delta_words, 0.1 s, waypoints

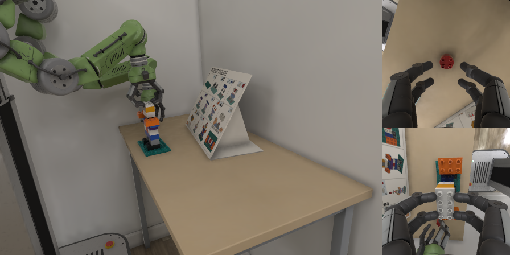R -177 199 916, 6 100 3, -92 7 -38, 26, tips 19 -23 130, 18 20 129, -18 20 129, -18 -22 130. L -202 315 1129, 0 100 0, 59 0 81, 50, tips 19 33 146, 18 -33 147, -18 -33 146, -18 32 146. Base. Camera 363, -2 31 95, 100 8 0

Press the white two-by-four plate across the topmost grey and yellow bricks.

R left 2 down 4 near 2 tipnear 1 tipleft 1 close 15t499505499i500492497m500491496r500510496 L down 15 tipaway 0 close 9t500495500i500505500m500505500r500495500 B500500500
